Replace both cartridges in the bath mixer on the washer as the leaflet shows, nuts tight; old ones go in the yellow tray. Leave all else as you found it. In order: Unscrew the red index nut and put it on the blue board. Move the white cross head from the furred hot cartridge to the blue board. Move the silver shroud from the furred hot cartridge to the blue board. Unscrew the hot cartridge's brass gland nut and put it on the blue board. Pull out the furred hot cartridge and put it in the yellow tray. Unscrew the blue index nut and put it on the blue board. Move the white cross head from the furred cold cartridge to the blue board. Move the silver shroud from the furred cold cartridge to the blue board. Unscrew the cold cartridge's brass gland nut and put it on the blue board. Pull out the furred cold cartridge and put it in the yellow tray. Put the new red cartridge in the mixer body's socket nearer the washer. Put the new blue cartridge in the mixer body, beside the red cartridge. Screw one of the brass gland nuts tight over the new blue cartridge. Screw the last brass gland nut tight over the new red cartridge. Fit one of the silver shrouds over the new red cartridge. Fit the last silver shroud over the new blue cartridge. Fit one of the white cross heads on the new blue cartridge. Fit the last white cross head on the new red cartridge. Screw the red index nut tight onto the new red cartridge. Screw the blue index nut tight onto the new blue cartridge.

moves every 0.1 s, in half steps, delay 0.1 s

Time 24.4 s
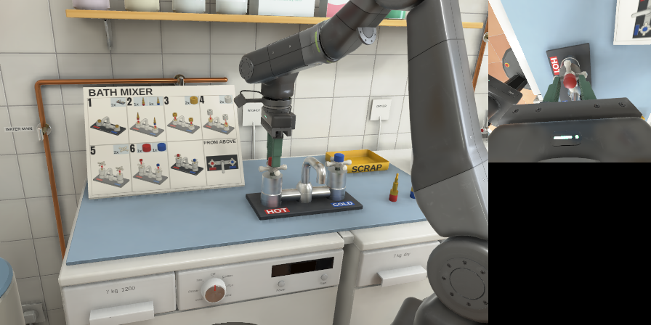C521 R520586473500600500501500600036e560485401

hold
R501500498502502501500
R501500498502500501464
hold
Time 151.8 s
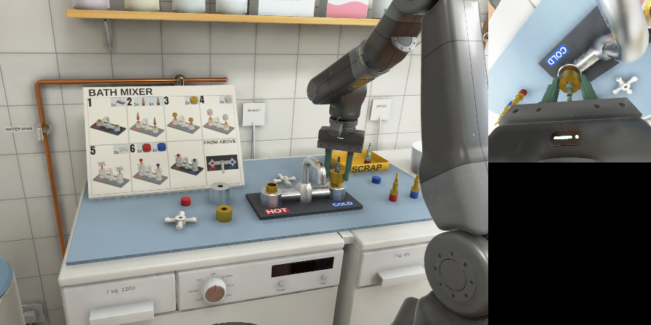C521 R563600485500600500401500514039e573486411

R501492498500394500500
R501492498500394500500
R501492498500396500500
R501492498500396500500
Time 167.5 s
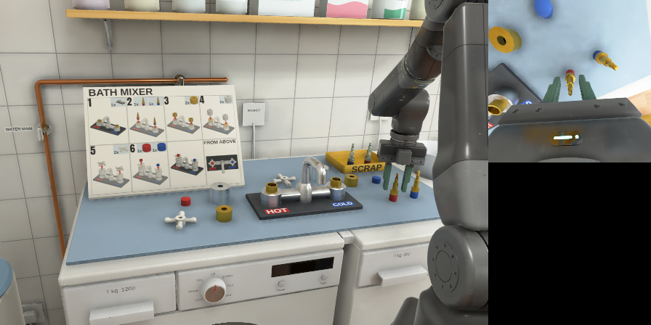C521 R604608487500600500598500480025e588488419

hold
hold
hold
hold
R495482503
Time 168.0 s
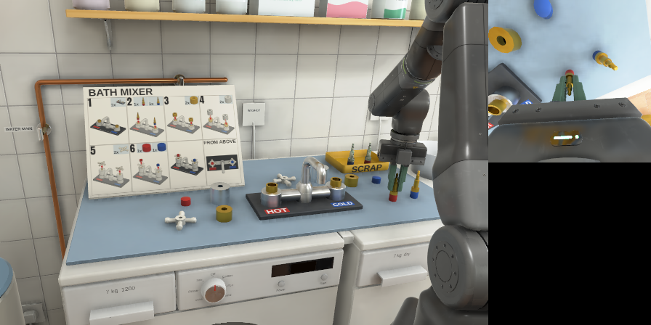C521 R604608487500600500598500480012e588488419

R487466509500496500500
R460466524500490500500
R433474539500486500500
R414480544500484500500
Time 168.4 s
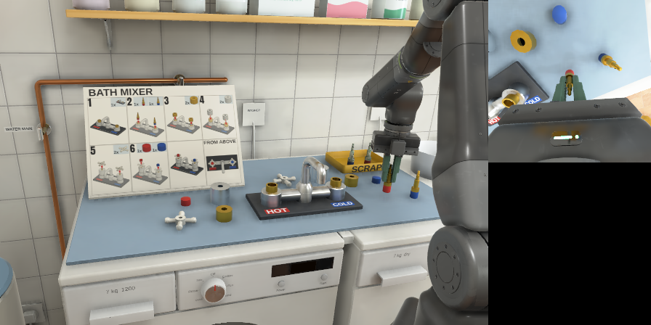C521 R595601493500600500599500487012e585488419

R405480539500482500500
R399478531500480500500
R396480520500480500500
R395482509501478502500
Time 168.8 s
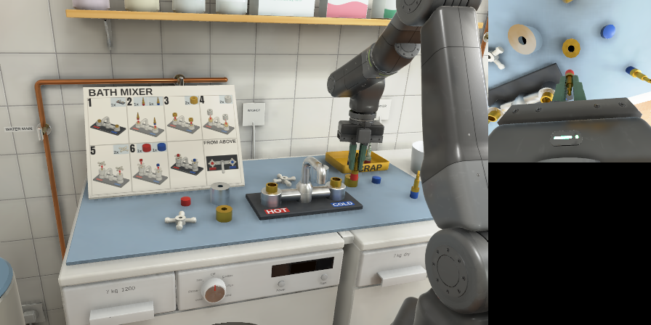C521 R573597500501600499600499501012e575490421

R396480499501478502500
R396480485500478500500
R398482473500476500500
R403482462499476502500
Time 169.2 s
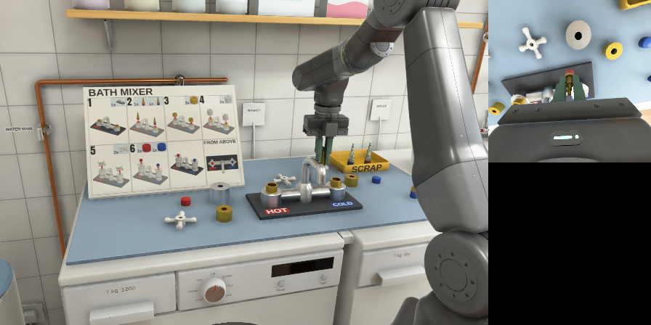C521 R550594498501600500598499519012e566490418

R406482452499478502500
R411484441499480502500
R417488433500480500500
R430490432500480500500
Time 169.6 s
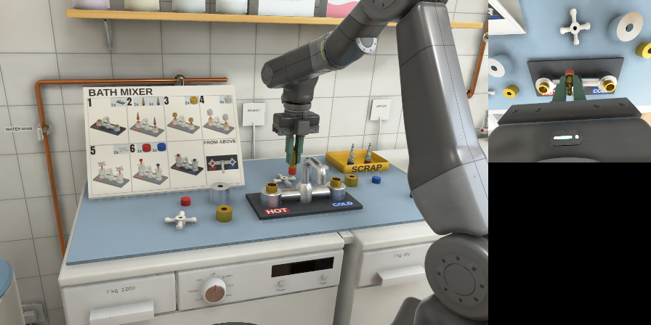C521 R530591486501600500594499535012e560488410

R442490435499482502500
R459494447499484502500
R474498459500486500500
R488500478
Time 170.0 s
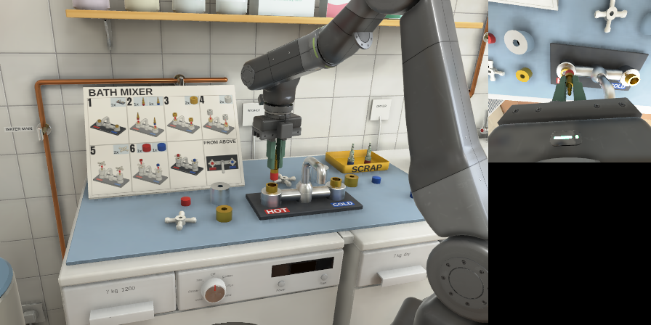C521 R520590474501600500588500547012e558486403

hold
R502498499499500502500
hold
R501498498
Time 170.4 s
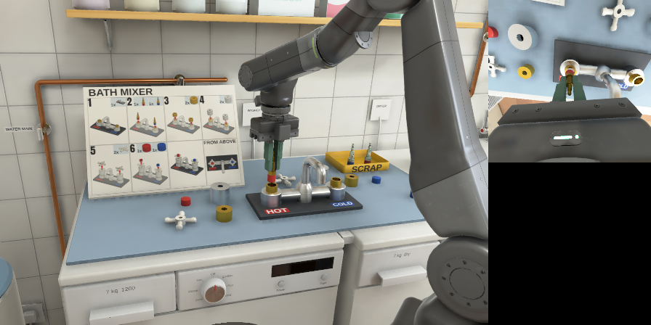C521 R519590473500600500588500547012e558486403

hold
R503504497
R503510497
R503514497
R501512498
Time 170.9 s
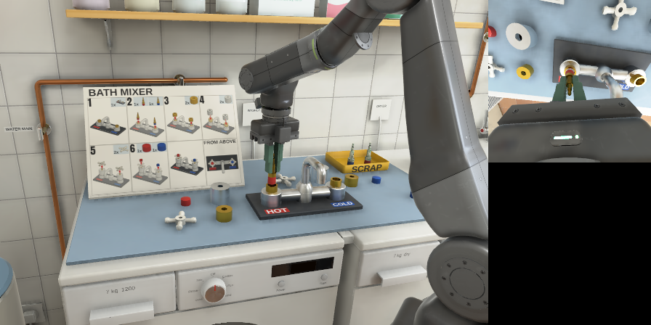C521 R520592473500600500588500547012e558486403

R501506498
hold
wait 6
R503506497
R503512497
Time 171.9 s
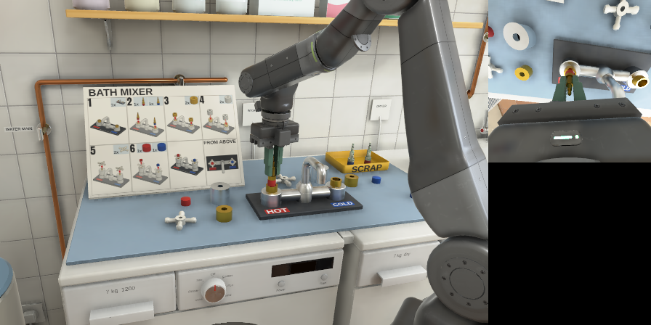C521 R520593473500600500588500547012e557486404

R502512499
R502510499
hold
R501500498
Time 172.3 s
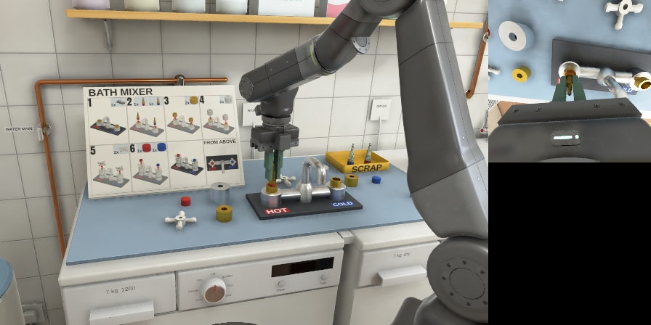C521 R520596473500600500588500547012e557487405

hold
hold
R501500498500500500524
hold
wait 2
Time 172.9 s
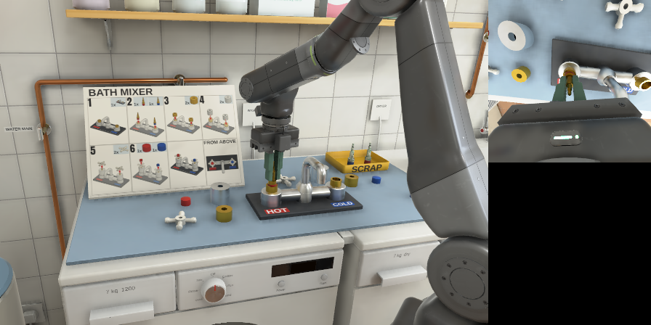C521 R520596473500600500588500547029e557487405

hold
hold
R501482498
R501454498
R503434497
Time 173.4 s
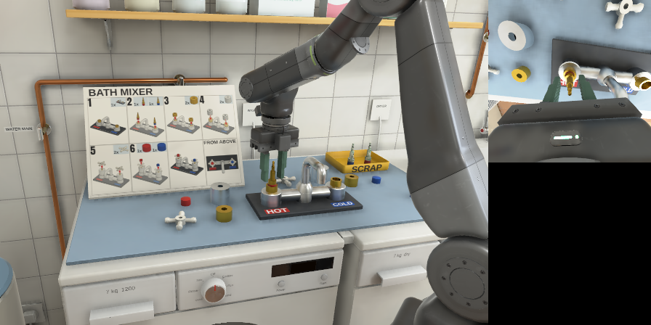C521 R520594473500600499588500547036e558486403

R502428499
R518436503500506500500
R548452508500512500500
R575468513500516500500
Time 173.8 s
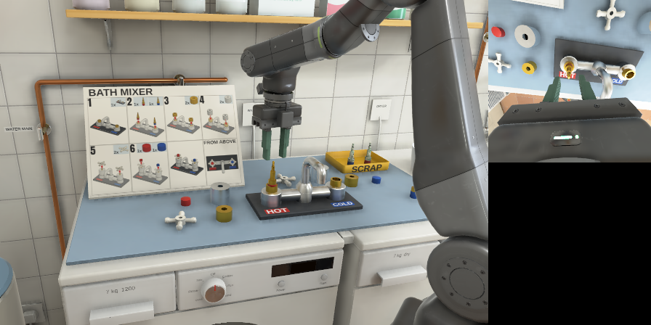C521 R523579474500600500590500545036e564483399

R593482516500518500500
R603492519501520498500
R605498520501520498500
R605504518500522500500
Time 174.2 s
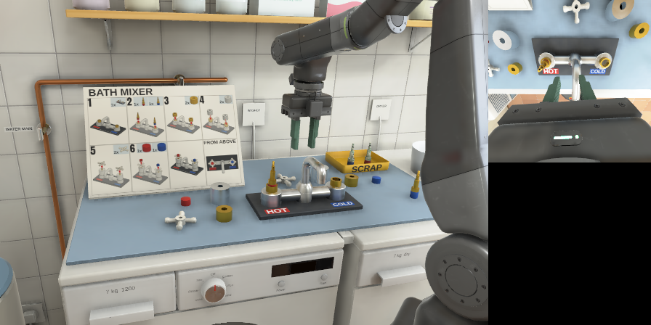C521 R544576478500600500595500531036e572481398

R605506518500524500500
R603508517501524498500
R603510519501524498500
R603512519501524498500
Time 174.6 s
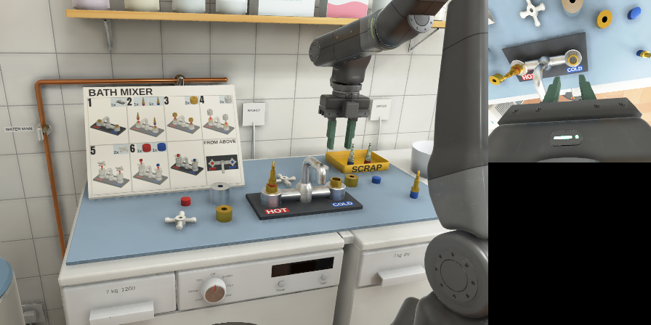C521 R567578482500600500599500514036e579480400

R603514519501526498500
R603516519501526498500
R601516519501524498500
R601518519501524498500
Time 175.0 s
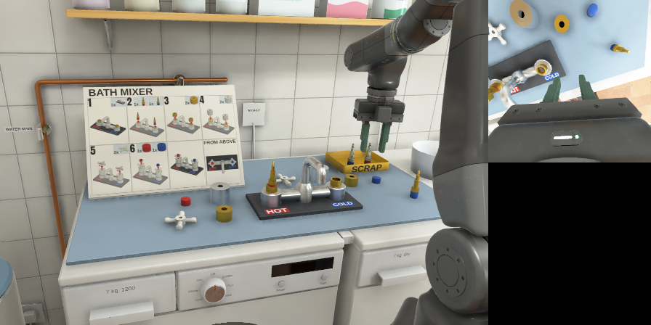C521 R590582487500600499600500494036e585482405

R601522519502524499500
R595524517502522499500
R585524514500520500500
R568526511500518500500
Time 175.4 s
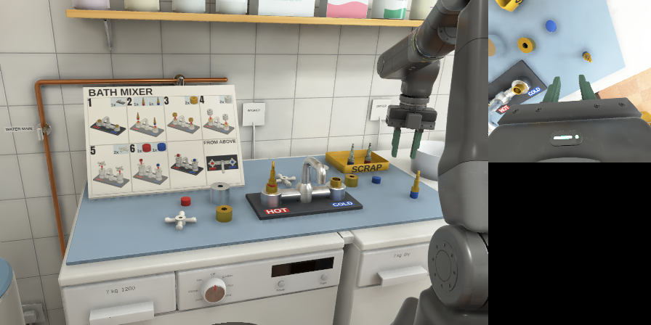C521 R612587491500600500597500476036e592485413

R545526509501514498500
R524518505501510498500
R508508500
hold
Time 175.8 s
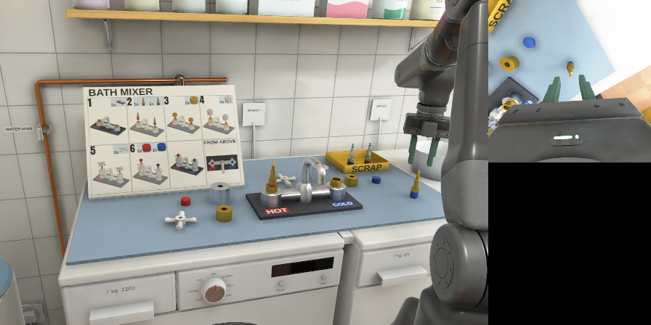C521 R621592493500600500594500467036e595487417

hold
hold
R501498498
R501502498
R499520498
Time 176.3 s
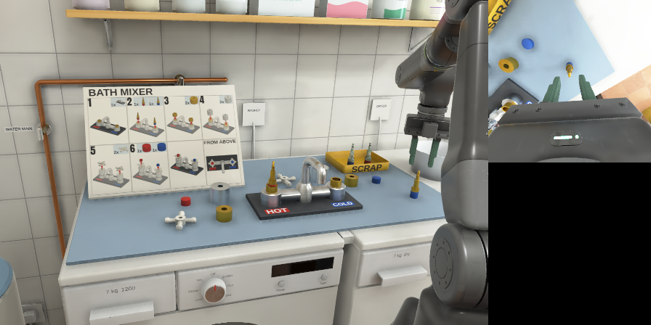C521 R621592493500600500594500467036e595487417

R499542498
R499552498
R499554498
R499546498
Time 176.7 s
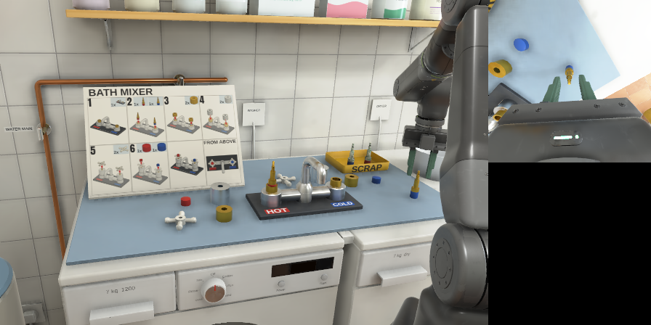C521 R621603493500600500594500467036e596490422

R501534498
R501518498
hold
hold
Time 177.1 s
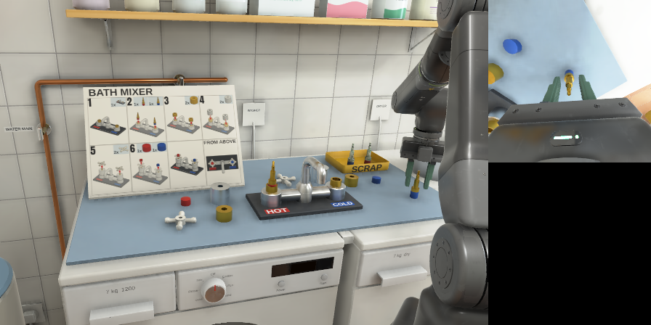C521 R621608493500600500594500467036e596492424

R499498498500500500464
hold
hold
hold
hold
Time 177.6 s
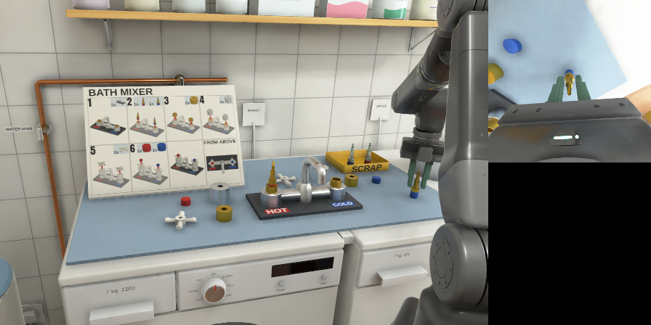C521 R621608493500600500594500467012e596492424

hold
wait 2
R497480497500498500500
R487462496500496500500
R459458492500490500500
